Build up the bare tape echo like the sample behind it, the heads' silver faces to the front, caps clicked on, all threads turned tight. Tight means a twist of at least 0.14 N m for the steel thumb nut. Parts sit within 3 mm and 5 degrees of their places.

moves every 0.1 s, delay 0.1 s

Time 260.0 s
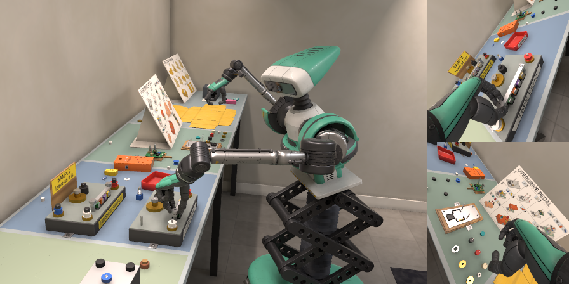C519 R512621749500600501407500464016t517525607i517568608m506543574r490540566l478539560e597627762 L484643518501600500574499433012t522467624i523439626m506442624r490458556l478459551e580596517

hold
Lt488478491
Lt494489496i499508497m500503498r500501500
Lt500499500i499500500m500500501
L501498500t500501500i499499500m500499500
Lt500501500i500498500m500498500
L500499500t499502500i500498500m500498499
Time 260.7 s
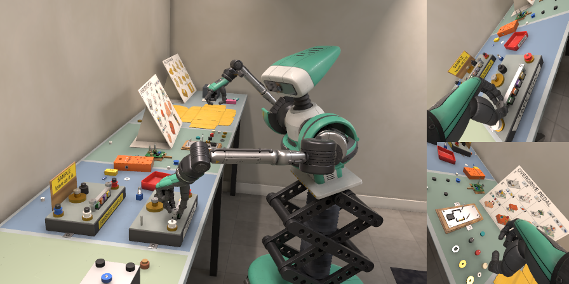C519 R512621749500600501407500464016t517525607i517568608m506543574r490540566l478539560e597627762 L484643518501600499574499433015t522469624i523438626m505441625r490458556l478459551e580596518

Lt499502500i500497500m500498500
L501494500t497508500i500492500m500491500r500501502l500500502
L501485500500499500500t495508500r500502506l500501503
L503475499500498500500t495505500i501495500m501493501r500501505l501502506
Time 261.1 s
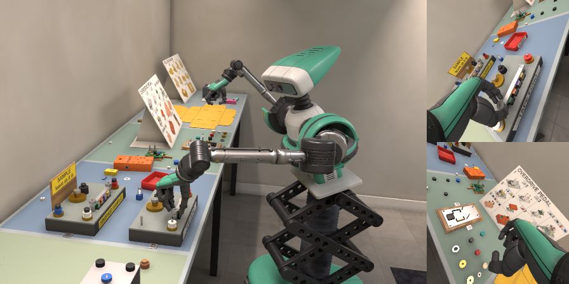C519 R512621749500600501407500464016t517525607i517568608m506543574r490540566l478539560e597627762 L484641518501600500574499432025t521474624i523432626m505435624r490458557l478459552e580596518

L505468499500496500500t496501500i501499500m501497501
L510462498500495500500r500500502l500500503
L516457497500493500500t498500500r500500502l500500502
L524455494500491500500t499500500l500500502
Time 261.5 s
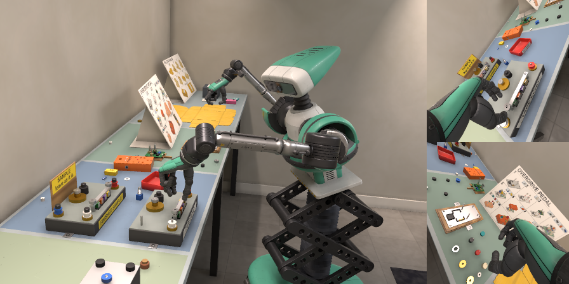C519 R512621749500600500407500464016t517525607i517568608m506543574r490540566l478539560e597627762 L486628517501600500577499437032t516477624i524429626m506430625r490459562l478460557e582592518

L532456492500489500500r500500502l501501502
L542460490500488500500r500500502e538502491
L550466488500487500500e542511490
L557474486500486500500r500500502l500500501
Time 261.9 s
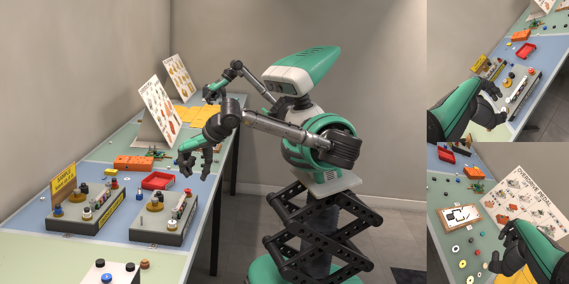C519 R512621749500600500407500464016t517525607i517568608m506543574r490540566l478539560e597627762 L500611514500600499586499450032t515477624i524430626m506430625r490459564l479461559e594589515

L562481485500485500500
L565487485501485499500
L568492484501485499500
L570496483500485499500
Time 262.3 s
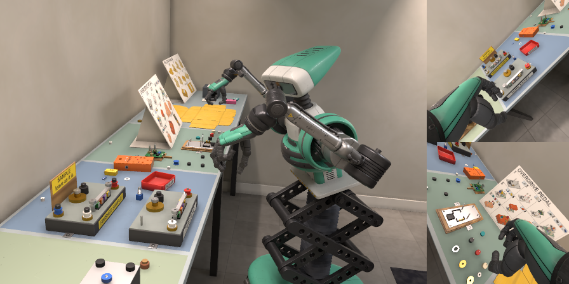C519 R512621749500600500407500464016t517525607i517568608m506543574r490540566l478539560e597627762 L524604508500600500595500468032t515477624i524430626m506430625r490459566l479461560e612599511

L571499483500485499500e534541506
L570500483500485499500
L570500484500486499500
L565501485500488499500
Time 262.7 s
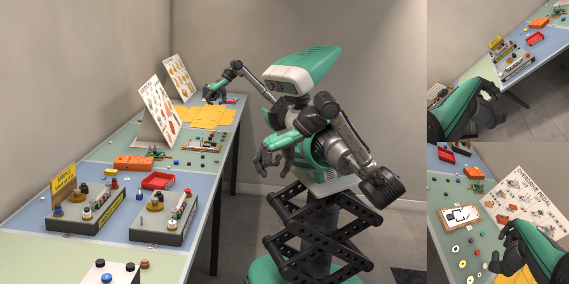C519 R512621749500600500407500464016t517525607i517568608m506543574r490540566l478539560e598627762 L552604500499600500599501489032t515477624i524430626m506430625r490459566l479461560e626616513

L558503486500491499500e517521510
L547505489500494498500e520512510
L535506492500496498500e521506510
L522506495500498499500e514503507
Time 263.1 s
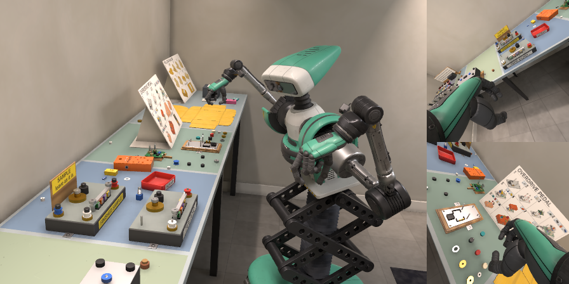C519 R512621749500600500407500464016t517525607i517568608m506543574r490540566l478539560e598627762 L573605495499600500600501501032t515477624i524430626m506430625r490459566l479461560e634626517

L512504497e510501505
Le506500503
L501501499500500499500
hold
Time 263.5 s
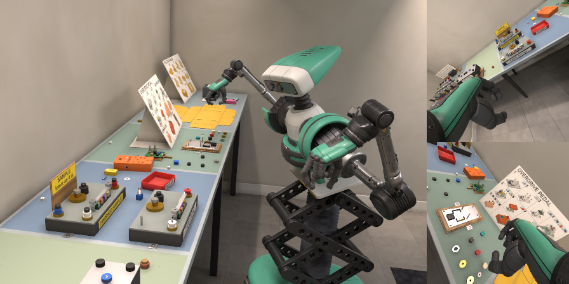C519 R512621749500600500407500464016t517525607i517568608m506543574r490540566l478539560e597627762 L578607494500600500600500503032t515477624i524430626m506430625r490459566l479461560e638627519

hold
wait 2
B500497500
B500490500
B500482500
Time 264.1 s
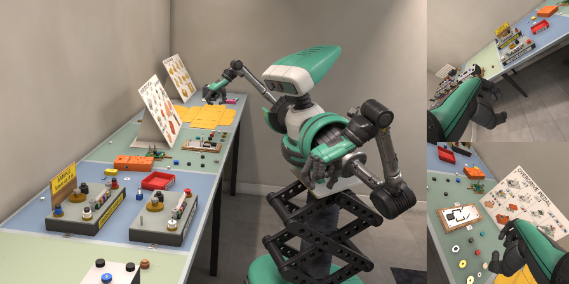C519 R512621749500600501407500464016t517525607i517568608m506543574r490540566l478539560e598627763 L578607494500600500600500503032t515477624i524430626m506430625r490459566l479461560e638626520

B499475500
B499468500
B499461500
B499455500
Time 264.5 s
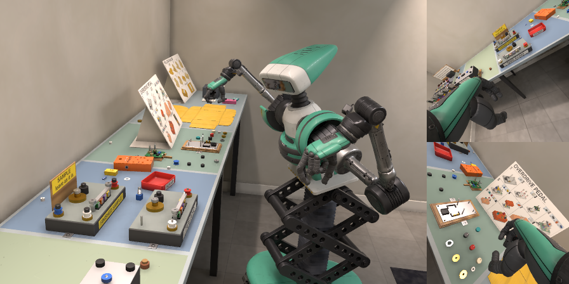C519 R511621758500600501407500464016t517525607i517568608m506543574r490540566l478539560e596627772 L576607503500600500600500503032t515477624i524430626m506430625r490459566l479461560e637626529

B498450500
B498445499
B498441499
B499437500
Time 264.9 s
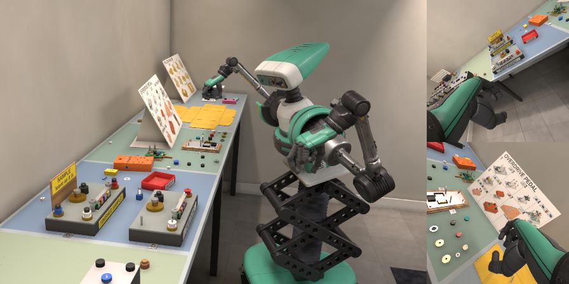C519 R507621778500600501407500464016t517525607i517568608m506543574r490540566l478539560e593627791 L573607522500600500600500503032t515477624i524430626m506430625r490459566l479461560e633626548

B499434500
B498432500
B498432499
B498431500
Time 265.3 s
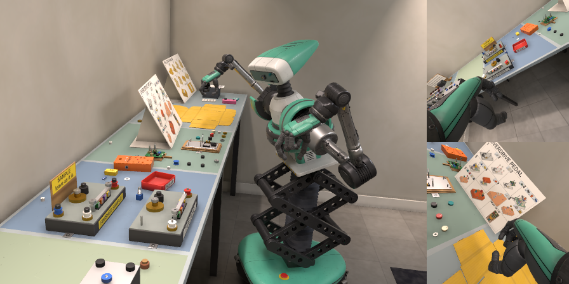C519 R503621803500600501407500464016t517525607i517568608m506543574r490540566l478539560e588627816 L567607548500600500600500503032t515477624i524430626m506430625r490459566l479461560e629626573

B498432500
B498433500
B498436500
B499438500
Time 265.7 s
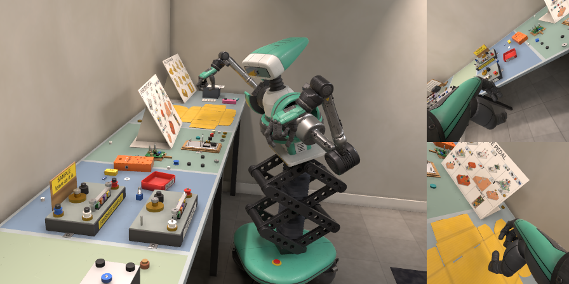C519 R498621830500600500407500464016t517525607i517568608m506543574r490540566l478539560e584627843 L563607575500600500600500503032t515477624i524430626m506430625r490459566l479461560e624626600

B499442500
B499446499
B498452500
B498458500
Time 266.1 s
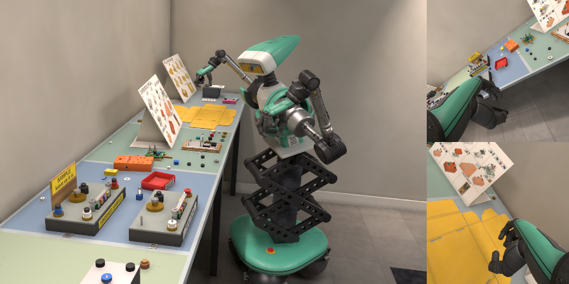C519 R494621854500600500407500464016t517525607i517568608m506543574r490540566l478539560e579627866 L558606598500600500600500502032t515477624i524430626m506430625r490459566l479461560e620626623

B499465500
B499471499
B500478500
B500485500
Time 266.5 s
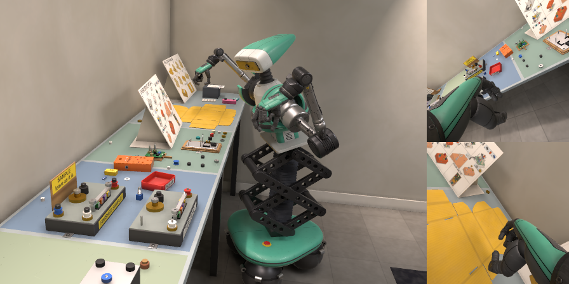C519 R492621869500600500407500464016t517525607i517568608m506543574r490540566l478539560e577627881 L556606613500600500600500502032t515477624i524430626m506430625r490459566l479461560e617626638

hold
hold
hold
hold
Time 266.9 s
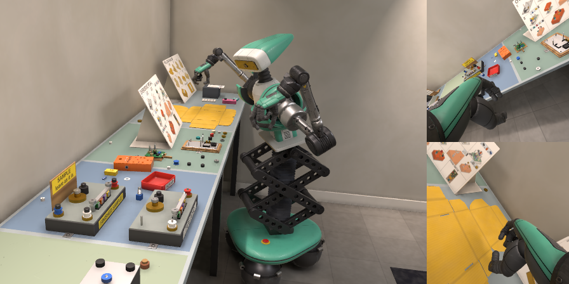C519 R491621873500600500407500464016t517525607i517568608m506543574r490540566l478539560e576627885 L555606617500600500600500502032t515477624i524430626m506430625r490459566l479461560e616626642

hold
hold
hold
hold
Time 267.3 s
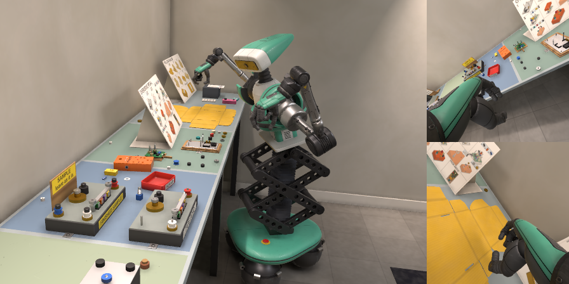C519 R491621872500600500407500464016t517525607i517568608m506543574r490540566l478539560e576627885 L555607616500600500600500502032t515477624i524430626m506430625r490459566l479461560e616626642

hold
B498495500
B494484500
B490471500
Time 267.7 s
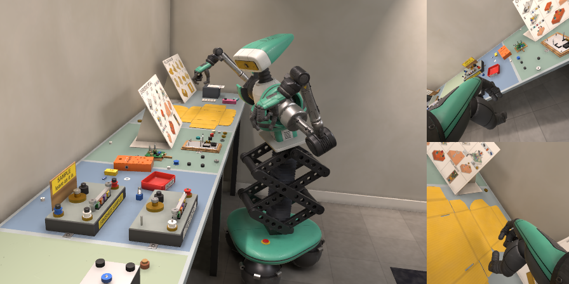C519 R491621872500600501407500464016t517525607i517568608m506543574r490540566l478539560e576627885 L555607616500600500600500502032t515477624i524430626m506430625r490459566l479461560e616626642

B487465499
B488466499
B491475499
B496488500
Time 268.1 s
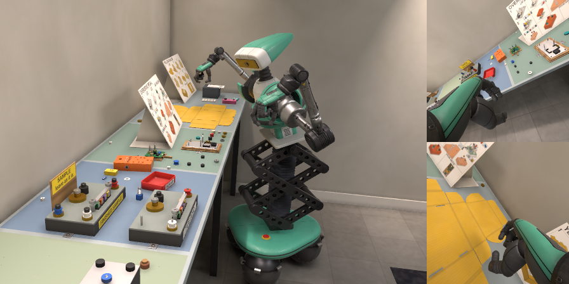C519 R493622887500600500407500464016t517525607i517568608m506543574r490540566l478539560e579627898 L557606631500600500600500502032t515477624i524430626m506430625r490459566l479461560e618626655

hold
hold
hold
hold
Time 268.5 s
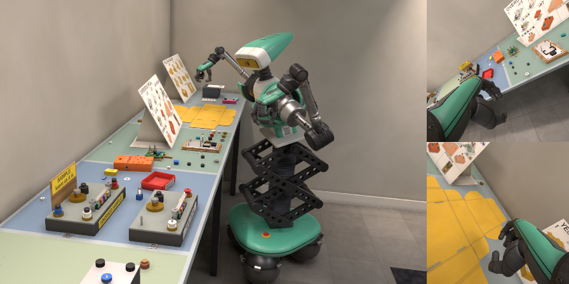C519 R493621888500600501407500464016t517525607i517568608m506543574r490540566l478539560e579627901 L557607632500600500600500502032t515477624i524430626m506430625r490459566l479461560e618626658

hold
hold
hold
hold
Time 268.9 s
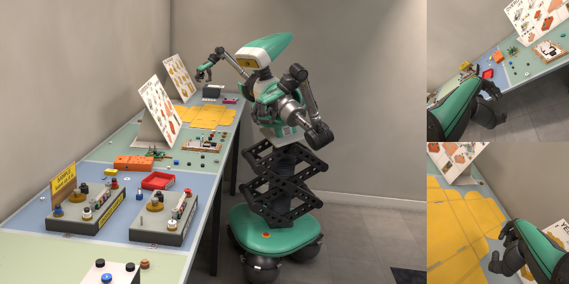C519 R494621889500600500407500464016t517525607i517568608m506543574r490540566l478539560e579627901 L557606633500600500600500502032t515477624i524430626m506430625r490459566l479461560e618626658

hold
hold
R497493497t499496500i499505500
R494487493500499500500
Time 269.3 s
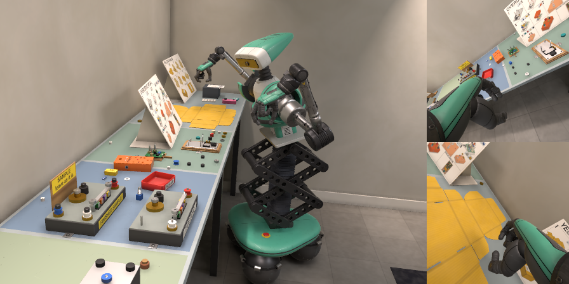C519 R494621889500600500407500464016t517525607i517568608m506543574r490540566l478539560e579627901 L557607633500600500600500502032t515477624i524430626m506430625r490459566l479461560e618626658

R488486486500498500500
R482489480500497500500
R474493472500495500500
R467496464500493500500
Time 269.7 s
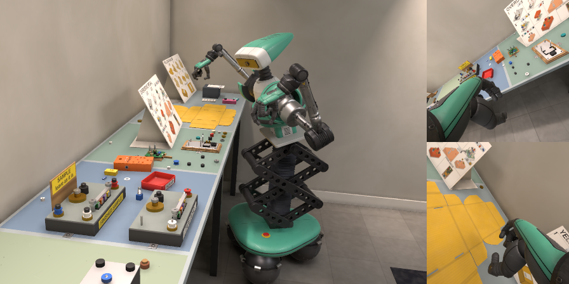C519 R489617884500600501407500462022t517521607i516573608m506543574r490540566l478539560e574622903 L557607633500600500600500502032t515477624i524430626m506430625r490459566l479461560e618626658

R461499457500491500500
R456500452500490500500
R453500449500489501500
R452500448499488501500
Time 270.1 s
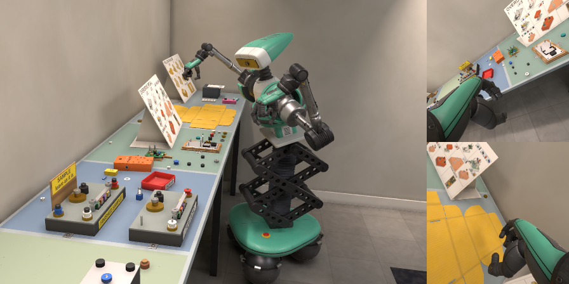C519 R474616868501600501412501452022t517521607i516573608m506543574r490540566l478539560e560613904 L557607633500600500600500502032t515477624i524430626m506430625r490459566l479461560e618626658

R452500447499487501500
R452501447499486501500
R452502447500486501500e449474473
R451503447500486501500e451475468
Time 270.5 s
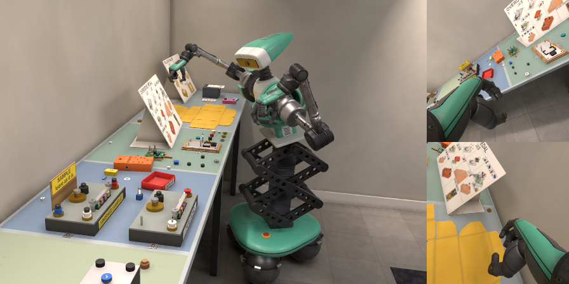C519 R455616848501600500422501437022t517521607i516573608m506543574r490540566l478539560e540602899 L557607633500600500600500502032t515477624i524430626m506430625r490459566l479461560e618626658

R452505448500486501500e450478462
R453510449500486501500e451486457
R454515450499486501500e456492454
R456520452499487501500
